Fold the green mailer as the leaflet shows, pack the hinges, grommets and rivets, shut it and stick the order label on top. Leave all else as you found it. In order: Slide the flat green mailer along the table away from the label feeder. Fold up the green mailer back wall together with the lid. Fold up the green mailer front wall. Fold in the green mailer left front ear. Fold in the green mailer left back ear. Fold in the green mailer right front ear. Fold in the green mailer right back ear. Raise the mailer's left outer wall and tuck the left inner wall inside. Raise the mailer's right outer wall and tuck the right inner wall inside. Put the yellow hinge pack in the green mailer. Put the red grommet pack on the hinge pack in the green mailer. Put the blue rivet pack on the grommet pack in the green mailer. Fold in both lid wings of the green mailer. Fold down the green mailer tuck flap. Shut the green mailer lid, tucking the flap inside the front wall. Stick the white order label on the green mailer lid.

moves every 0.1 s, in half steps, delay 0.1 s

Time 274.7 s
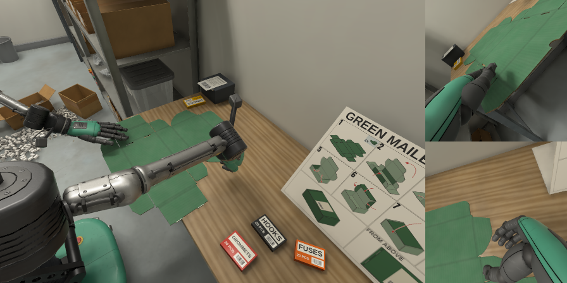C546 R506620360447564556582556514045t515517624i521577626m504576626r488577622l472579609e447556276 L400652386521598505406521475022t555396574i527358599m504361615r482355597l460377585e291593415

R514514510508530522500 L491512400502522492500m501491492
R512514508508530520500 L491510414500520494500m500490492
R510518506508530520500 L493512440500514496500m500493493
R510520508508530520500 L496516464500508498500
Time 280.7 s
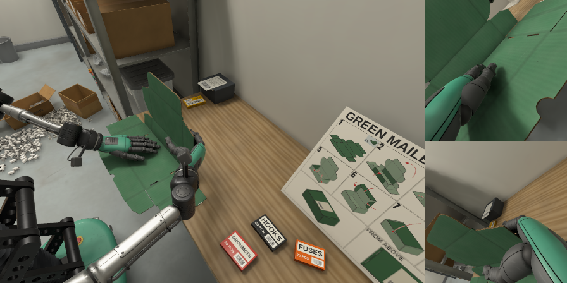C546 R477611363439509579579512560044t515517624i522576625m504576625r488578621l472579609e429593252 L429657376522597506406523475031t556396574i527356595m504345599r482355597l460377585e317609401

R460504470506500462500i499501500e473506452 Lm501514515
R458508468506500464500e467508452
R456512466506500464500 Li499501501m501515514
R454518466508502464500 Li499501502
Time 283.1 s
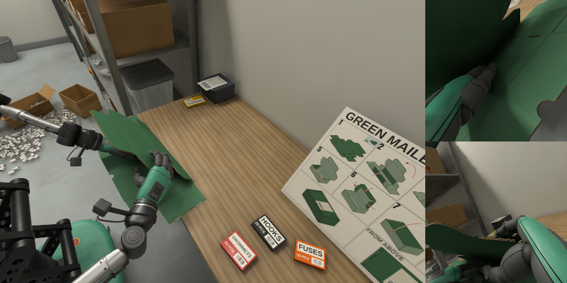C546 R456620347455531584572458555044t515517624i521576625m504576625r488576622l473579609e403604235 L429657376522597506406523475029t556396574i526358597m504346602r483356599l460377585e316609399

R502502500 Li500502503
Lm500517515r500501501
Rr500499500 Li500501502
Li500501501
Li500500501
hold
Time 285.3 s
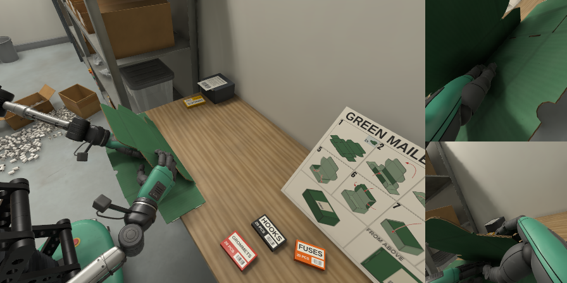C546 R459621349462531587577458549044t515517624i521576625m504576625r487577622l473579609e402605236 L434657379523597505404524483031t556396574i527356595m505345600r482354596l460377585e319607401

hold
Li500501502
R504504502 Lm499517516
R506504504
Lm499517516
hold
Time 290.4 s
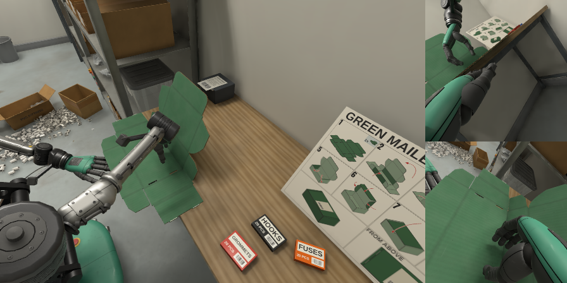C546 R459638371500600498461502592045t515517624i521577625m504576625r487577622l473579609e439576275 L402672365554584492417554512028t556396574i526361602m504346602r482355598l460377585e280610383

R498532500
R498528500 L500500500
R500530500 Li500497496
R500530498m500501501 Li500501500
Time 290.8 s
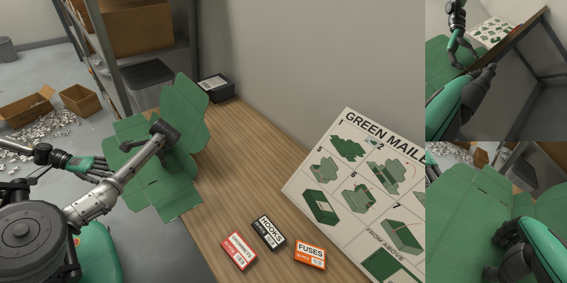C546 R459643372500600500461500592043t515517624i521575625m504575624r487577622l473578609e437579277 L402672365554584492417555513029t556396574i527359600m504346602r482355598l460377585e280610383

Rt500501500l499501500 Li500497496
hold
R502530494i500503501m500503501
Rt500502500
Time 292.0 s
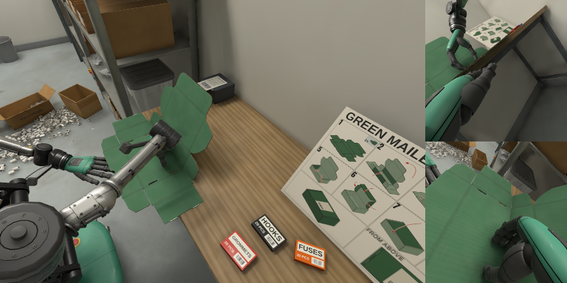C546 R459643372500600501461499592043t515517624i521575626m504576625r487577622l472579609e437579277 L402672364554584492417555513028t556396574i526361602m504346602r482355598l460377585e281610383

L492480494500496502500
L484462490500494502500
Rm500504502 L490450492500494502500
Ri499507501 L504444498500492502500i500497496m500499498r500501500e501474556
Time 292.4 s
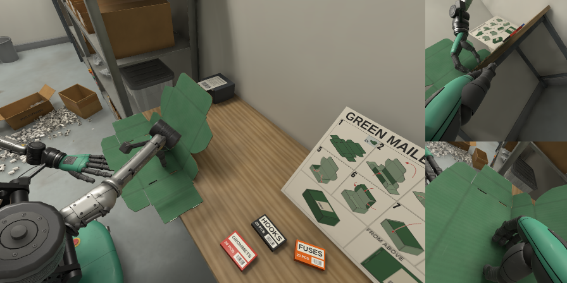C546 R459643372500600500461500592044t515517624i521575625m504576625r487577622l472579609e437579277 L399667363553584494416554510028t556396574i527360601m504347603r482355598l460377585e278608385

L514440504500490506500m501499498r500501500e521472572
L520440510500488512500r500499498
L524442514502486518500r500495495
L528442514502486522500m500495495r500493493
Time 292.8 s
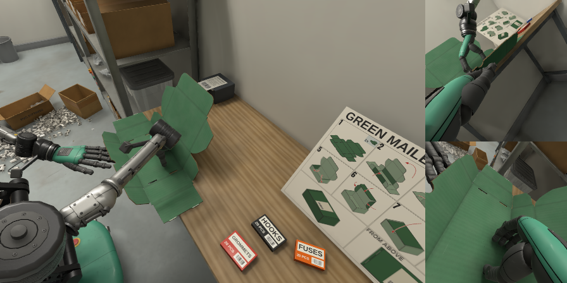C546 R459643372500600500461500592043t515518624i521576625m504577625r487577622l472579609e437579277 L401656364547588498412547503027t556396574i526360601m505350605r483361603l461378586e282602399

Ri500507501 L532446516502486528500r499492492
L534450518500488534500m499495494r499493492
Rt499501500 L536458520498488536500m499496495r498494493
Rt499500500m501503502 L536466518498490538500r497495493
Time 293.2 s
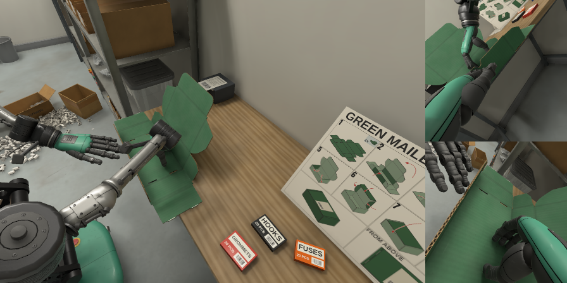C546 R459643372500600501462499592043t516519624i521577625m503577625r487577622l472579609e437579277 L405645366526597501404526494028t556396574i526359601m505346602r485357600l460377585e294600408

L536472516496488538500m498498497r497494493
L536476514496488538500m498499498r497495494
Rt499499500 L534480512494488536500r497498497
Rm501502502 L532484510494488534500m497499499r500502502e582500493
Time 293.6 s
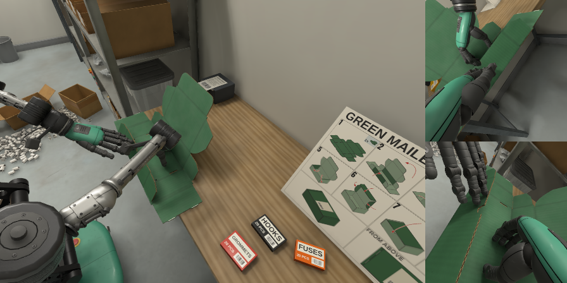C546 R459643372500600501462499592043t516519624i521577625m504577625r487577622l472579609e437579277 L410640368499600500401499487029t556396574i526359601m506346601r481351592l460377585e311602409

L528492508496488528500m496498498r501504504
Rt498499500i501506501 L522502506496490522500m495498498r501503504
Rt498499500 L514514506496494514500m495499499r501502503
Rt498498500 L508528506i500501500m494498499
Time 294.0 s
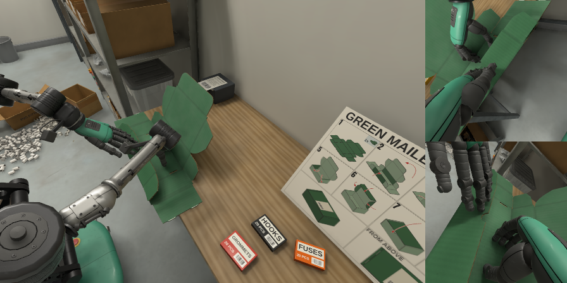C546 R459643372501600501462499592044t515518624i521576625m504577625r487577622l472579609e437579277 L412637368483598497403482482028t556396574i526359601m506347602r482355596l460377585e324602407

L506536508498496508500i500497496
L504540508
Rm502502502 L506542508m496500499
L506542508m496502502
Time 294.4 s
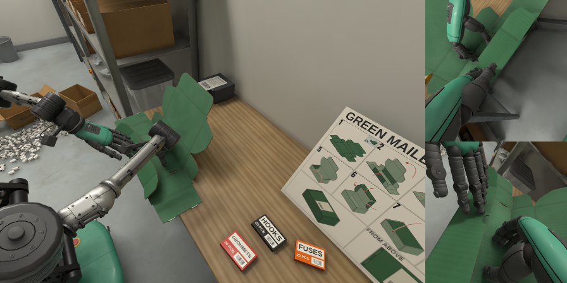C546 R459643372501600502462499593045t514517624i521579626m504577626r487577622l472579609e437579277 L412641367486599498403485481031t556396574i526359601m504341595r482355598l460377585e322603407

Rm501502501 L508536510m497504505
Ri501501500 Li500501500m497504506
Rt501499500 Li501497496m498507509
Rt502504500i500499500m500499500 Lm498508511
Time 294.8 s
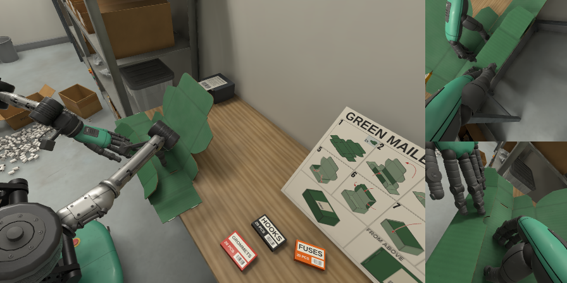C546 R459643372501600502462499592047t513517624i521581626m505576626r487577622l472579609e437579277 L411643367488599498403487481032t556396574i526361602m503339591r482355598l460377585e321603406

Rt502510499i500495499m499497499 Lm499510513
Rt503517497i500491499m500496499 Lm499510513
Rt503519497i500490499m500495499 Li500501500m500512514
Rt503514498 Li500497496m500513515
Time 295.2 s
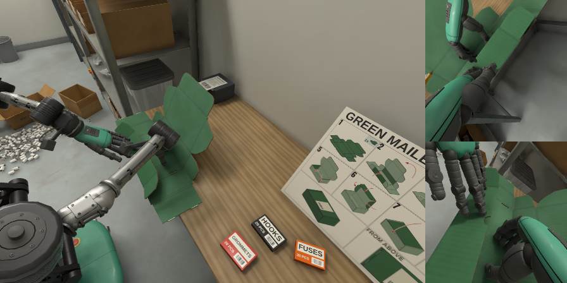C546 R458643372501600501462499592036t515526623i520581625m504573624r487577622l472579609e437579277 L412642367488599498403488481032t556396574i527359601m503339592r482355598l460377585e321603406

Rt500487502i501496501m500504501 Lm500513516
Ri502496501 Lm500514517
Rt499486502i502495501 Lm500515517
Rt499490502m500503501 Lm500515517
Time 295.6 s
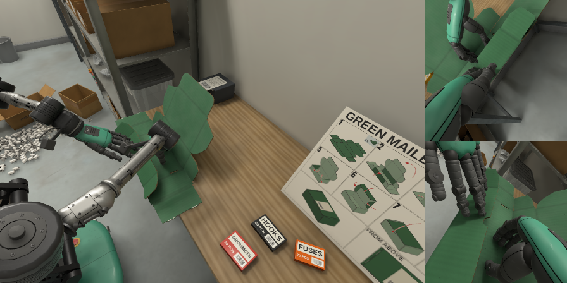C546 R458643373500600502462499592040t516523623i520580625m504575625r487577622l472579609e437579277 L412642367489599498403489481032t556396574i526359600m504341594r482355598l460377585e321603407

Rt499491501i502493500 Li500501500m500516518
Rt499491501 Li500497496m500517519
Rt499490501i502493501m499503501 Lm500518519
R504530490i502493501 Lm500521521
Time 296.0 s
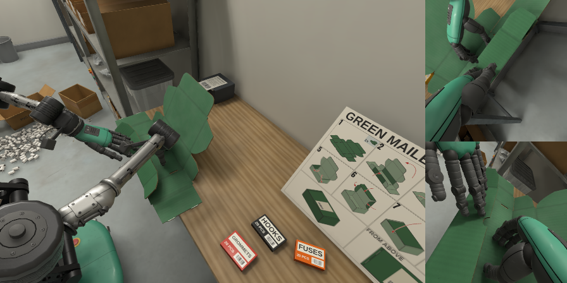C546 R458643373500600501462499593043t515519624i521579626m504576625r487577622l472579609e437579277 L412642367489599498403489481031t556396574i526360601m504341595r482355598l460377585e321603407

Rt499492500i501492500 Lm500523522
Rt499496500m500502500 Li500501500m500523522
Rt499498500 Li501497497
Rt499500500i501491499m500501500 Lm500524522
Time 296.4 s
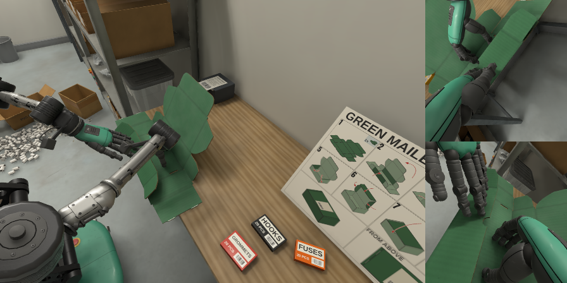C546 R458643373500600502462498593051t515512625i521578626m504578625r487577622l472579609e437579277 L413642367490599499402490480030t556396574i526361602m504343597r482355598l460377585e321603407

Rt500501500 Lm500525522
Rt500502500 Li500500499m500525523
Rt500503500i501491499 Li500500499m500526523
Rt500504500m500499500 Li500500499m500527523
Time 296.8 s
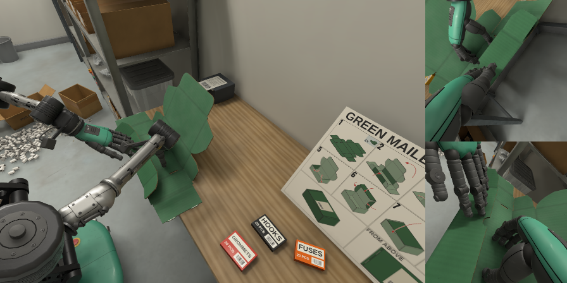C546 R458643373500600501462499593050t514513625i521578626m504578625r487577622l472579609e437579277 L413641368490599499402490481030t556396574i527359600m504344598r482355598l460377585e321603407

Rt500505500 Li500497496m500528524
Ri500491499 Lm500529524
Rt501506500m501498500 Lm500529524
Rt501507499 Lm500530524
Rm501497500
Rt501507499i499492498 Lm500531525
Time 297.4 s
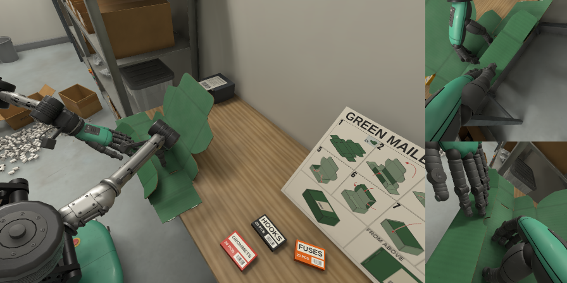C546 R458643373500600501462499592044t515517624i522576625m504577625r487577622l472579609e437579277 L413641368490600499402490481029t556396574i526360601m504345599r482355598l460377585e321603407

Rt501505500
Ri499493499
Ri500503501
Rt500502501i500507502m500496501
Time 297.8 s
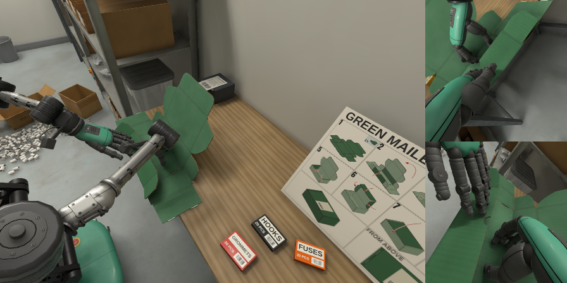C546 R458643372501600501462500592039t515520624i521569624m504579625r487577622l472579609e437579277 L413641368490600499402490481029t556396574i526360601m504346601r482355598l460377585e321603407

Rt500501501 L496532508
Ri500507501m500495501 L490514514494502526500
Rt500499500i500507501 L486492520494504524500
Ri500508501m500494501 L488476526494504520500m497525515
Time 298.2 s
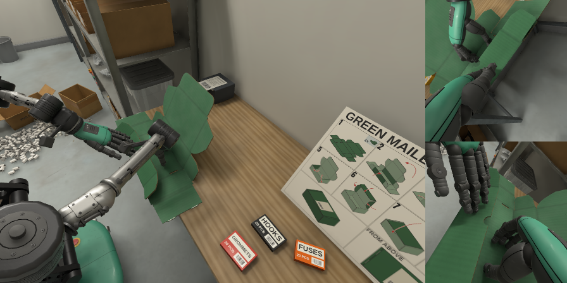C546 R458643372501600500461500592041t515520625i521573625m504578625r487577622l472579609e437579277 L411640368487599499402487483021t556396574i526360601m507362616r482355598l460377585e321602407

Rt500499500 L490462524494504514500m497506503
Rt500499500i500508501m500494501 L484456522492502506500m500482488
Rt500499500 L478456526486500500500m500476484r498499499
Ri500508500 L470460534480494494500m501480486
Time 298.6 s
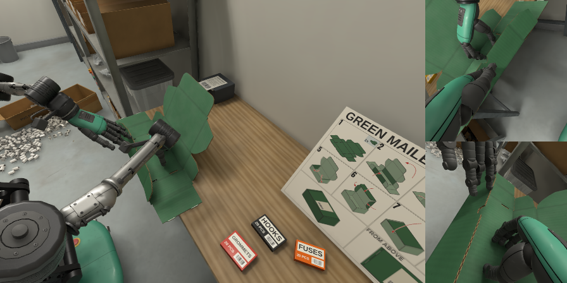C546 R458643373500600501461499592042t516519624i521575625m504577625r487577622l472579609e437579277 L406630373483598494403482486021t556397574i526360601m504361615r483355598l460377585e317598413

Rt499498500i500508500 L468464542474488490500m500491492
L479472552476480490500m500490490
L495482560480472494500m500494493
Ri500502500 L509490564482466498500m500496496r501500500
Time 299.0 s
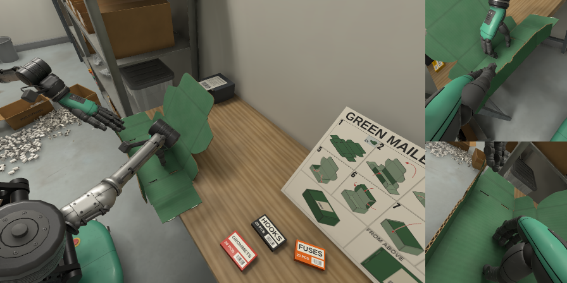C546 R458643373500600501461499592046t516517624i521580625m504576625r487577622l472579609e437579277 L401624381491597478403486478028t555396574i526359601m505348604r482355597l460377585e305594416

Ri500501500 L515492564484466498500
Ri500500501 L515492560486466498500
Ri500499501 L513494554488468500500
Ri500498501 L512496546492474500500
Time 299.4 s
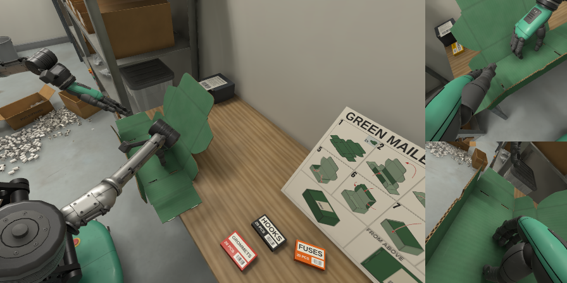C546 R458643373500600501461499592046t516517624i521580626m504575625r487577622l472579609e437579277 L404621395501593465412484455029t555396574i526359601m505346602r483355597l460377585e300592418

Rt498499500i500498500m499497500 L512498534494482500500
Ri500497500 L508500518
L506502506
Ri500495500 Li500501500
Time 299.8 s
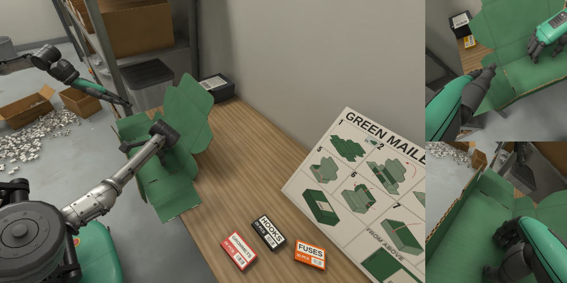C546 R458643373500600501461499592045t515517624i521580626m504575625r487577622l472579609e437579277 L405621400504592462416482448029t555396574i526359601m505346602r483355597l460377585e300592418

Rm500499501 Li500497496
Ri500494500
Rt498500501i500493500
Ri500493499m500500501 L504502500
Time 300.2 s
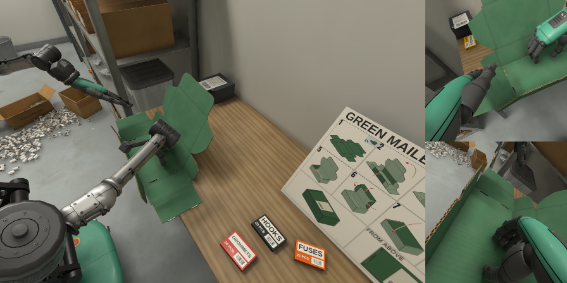C546 R458643373500600501461499592045t515517624i521580626m504574625r487577622l472579609e437579277 L405621399504593462416482448028t555396574i526360601m505346602r483355597l460377585e300592418

Ri500492499
Rm500501500
Ri501500500 Li500501500
Rt498498500i500503501 Li501497496
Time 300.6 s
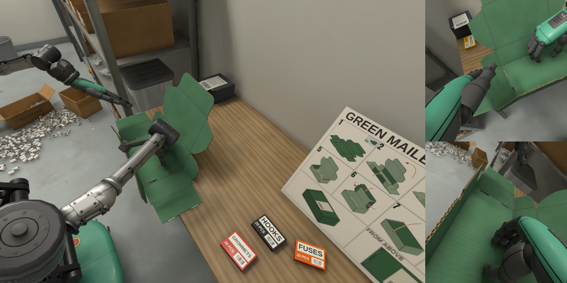C546 R458643373501600500461500592041t515519625i521572625m504576625r487577622l472579609e437579277 L405621399504593462416482448029t555396574i526359601m505346602r483355597l460377585e300592418

Ri500504501 L504502500i501497496
Rt498497500i500504501 Lt504502502i501497497m500501501
Ri500505500 Lt520521513i499507507m500508507r500512510l500503503
Rt497496499i500506500 Lt520550531i498518515m501519515r502552523l502522516
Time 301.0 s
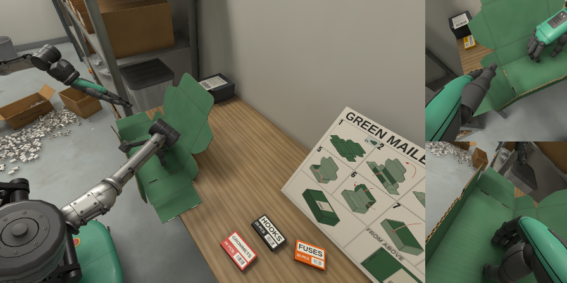C546 R459643373500600500461500592041t515519625i521573625m504576625r487577622l472579609e437579277 L405621399504593462416482448030t558398575i527360601m505347603r483355598l460377585e300592418

Rt497496500i500506501 Lt496577544i498529520m502535519r506592502l512564513
Ri500506501m500499502 Lt453590537i499522514m502534515r507587461l517578481
Rt497496500i500507501 Lt443569519i499513507m501524508r504550447l513556459
Rt497495500i500508501 Lt460539504i499509504m500513503l509520463
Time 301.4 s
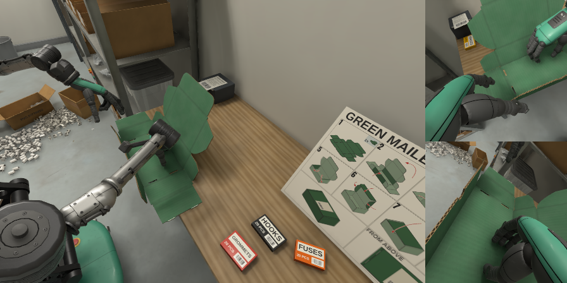C546 R459643373500600500461500592041t515519624i521574625m504576625r487577622l472579609e437579277 L405621399504593462416482448085t547486625i525387621m506385624r489456588l472455587e300592418

Lt479516497l504501484
Lt492503499i500506502m500504500l501500495
Ri500508502 L502506500504500496500t495493501i500510502m500507500
L498510498510504490500t499486501i500514501m500512500
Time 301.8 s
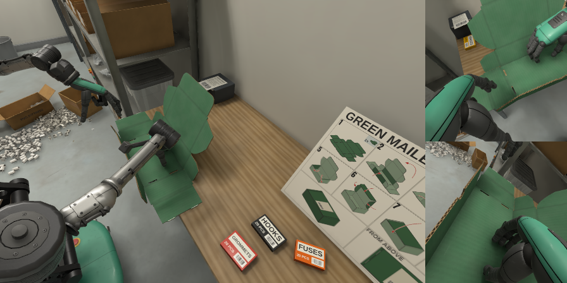C546 R459643373500600501461499592044t514517624i521575625m504576625r487577622l472579609e437579277 L405621399505593463416484448096t515509624i524398625m506395625r490460566l478461560e299592418

Rt499497501i500508501 L494516494516508486500i500513500m500512500e464488500
Rt501501501i500508501 L490522494520510482500i500510500m500511500e456486498
Rt502503500i500508500m500499501 L486526492524510478500i500511500m500512500
Ri500508500 L486528492526512476500t500498498i500510500m500512500
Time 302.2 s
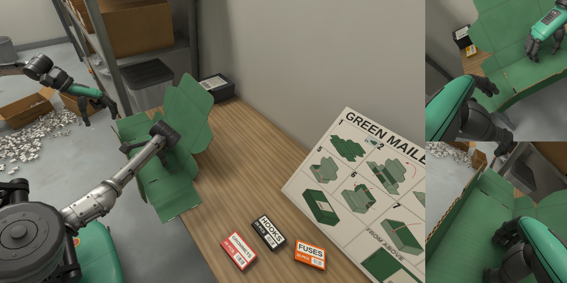C546 R459643372500600501461499592047t513514625i521576626m504577626r487577622l472579609e437579277 L403625398514596474412499452070t515495626i524412626m506409625r490460566l478461560e293590417

Rt503504500 L486526490526514476500t500493499i500504500m500506500
L484528490526514476500t500490500i500503500m500505500
Rt503505500 L484528490526512474500t500497500i500504500r500500499
Rt504505500 L484530490528512474500t500487499i499509499m500510498r500500497l501500498
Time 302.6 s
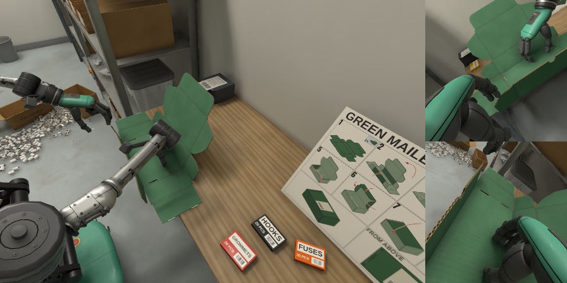C546 R459643372500600501461499592048t513515624i521578625m504577625r487577622l472579609e437579277 L400630397530595491411525462054t515488625i524420626m506418626r490460566l478461560e282588415

L486532490528514474500t500498500i500500499m500501500r501500500l501500500
Rt504505500i500504501m500498502 L488538492528514476500t500490499i500502499m500504499r500500499l501500499
Rt503505500m499498501 L496552498524510480500t500503500i501495500m500497500r500500501l500500501
L506568502516508484500i500497501m500498500
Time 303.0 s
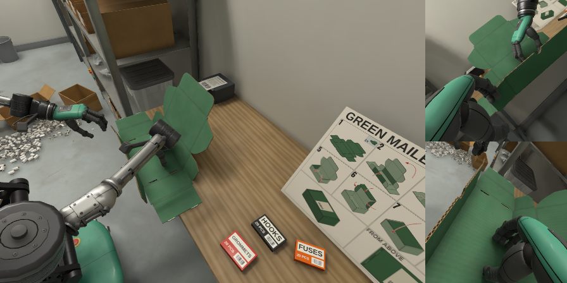C546 R459643372500600501461499592046t515517625i521578626m504577625r487577622l472579609e437579277 L397637395547588507414547478042t515481624i523424625m506423625r490460565l479461559e273590406

Ri500504500m499498501 L520562510r500500501
L534542522496502500500
Ri501503500 L544516530484500504500
L548500533476498506500
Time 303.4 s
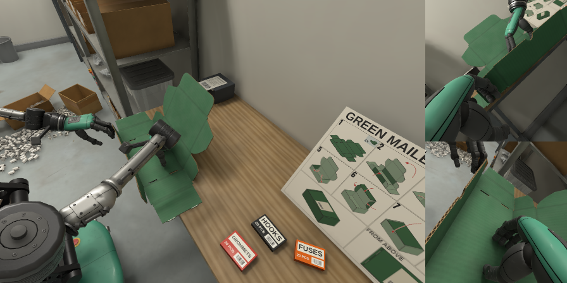C546 R459643372500600501461499592045t516518625i521578626m504577625r487577622l472579609e437579277 L402647398551586507416551481049t515485624i523420626m506421625r490460566l479461559e274598398

Ri501502501m500497501 L546490524472498510500
L544486516470496516500m500499501
Rt501503499i500501500 L540484508470492522500m500498501
L538482500474488526500
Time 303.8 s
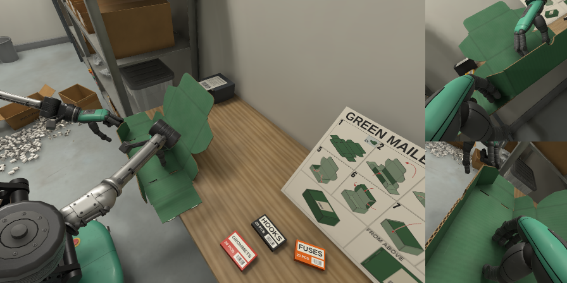C546 R459643373500600501461499592044t516518625i521577626m504576626r487577622l472579609e437579277 L411645401542590488413537468049t515485624i523422626m506421626r490460566l479461559e288593413

L536480492482488532500
Rt500502500m499498501 L534478484490486536500m500500499
Rm499499501 L534476478496484536500e576512507
Rt499502500i500501501 L532476472502484534500i501498500
